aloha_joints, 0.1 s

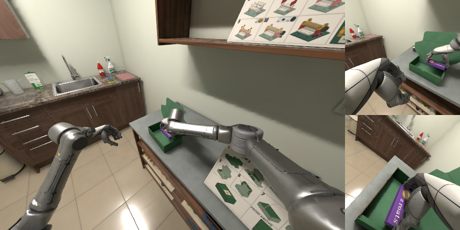R joints 66 26 -75 79 45 -53 42, 747 24 120, 2 -6 -100, 83 56 -2, 104, tips 8 -13 131, 25 111 135, 7 110 135, -11 111 132. L joints 14 34 2 126 48 -86 43, 584 291 227, 3 -50 -86, -100 -6 0, 34, tips 14 -25 134, 24 -75 136, 7 -75 135, -12 -77 132. Torso joints 801. Base. Camera 144 -1 715, 81 -2 -59, -3 -100 0
[0.248, 0.590, 0.039, 2.201, 0.840, -1.506, 0.749, 0.33, 0.014, -0.025, 0.134, 0.024, -0.075, 0.136, 0.007, -0.075, 0.135, -0.012, -0.077, 0.132, 1.154, 0.447, -1.311, 1.383, 0.778, -0.918, 0.732, 1.00, 0.008, -0.013, 0.131, 0.025, 0.111, 0.135, 0.007, 0.110, 0.135, -0.011, 0.111, 0.132, 0.801, 0.000, 0.000, 0.000]

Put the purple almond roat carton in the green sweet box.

[0.248, 0.589, 0.040, 2.201, 0.841, -1.507, 0.750, 0.32, 0.015, -0.025, 0.134, 0.024, -0.076, 0.135, 0.007, -0.075, 0.135, -0.012, -0.077, 0.132, 1.171, 0.304, -1.337, 1.102, 0.820, -0.793, 0.638, 0.89, 0.005, -0.006, 0.132, 0.025, 0.108, 0.136, 0.007, 0.105, 0.135, -0.011, 0.108, 0.133, 0.801, 0.000, 0.000, 0.000]
